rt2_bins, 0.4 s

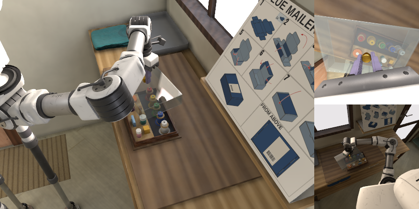R 615 269 164, 0 1 -100, 77 -64 -1, 25. Base. Camera 700 -580 877, -3 70 -71, 100 2 -3

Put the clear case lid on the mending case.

0 129 85 124 128 129 92 220 128 128 128
